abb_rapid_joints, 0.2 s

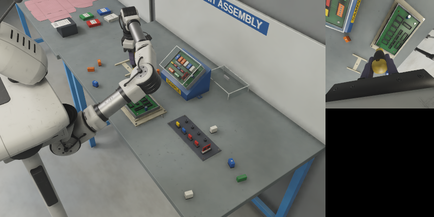R joints 15 115 -82 86 -65 100 121, 686 277 193, 1 -1 -100, -73 -69 0, 31. Torso joints 555. Base. Camera 111 -853 1044, 40 62 -68, 83 -55 -1
MoveAbsJ [15.5,115.4,-81.7,86.1,-65.3,99.5,121.0], vmax, fine, tool0;
g_MoveTo 31.3;
Set_torso [555.0];
Set_base [0.0,0.0,0.0];

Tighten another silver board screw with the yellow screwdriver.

MoveAbsJ [15.3,115.2,-81.2,85.5,-65.5,100.2,126.4], vmax, fine, tool0;
g_MoveTo 21.8;
Set_base [0.1,0.0,0.0];
